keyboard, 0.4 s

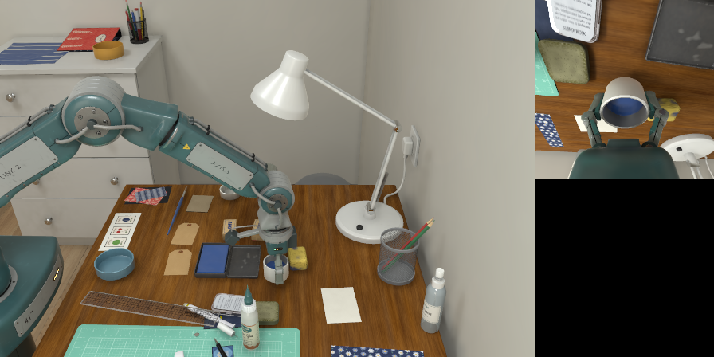R -3 744 848, 0 100 0, -14 0 99, 53. Base. Camera 790, -2 52 86, 100 3 0

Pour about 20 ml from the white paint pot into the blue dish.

> a80 r21 w14 j3 x6
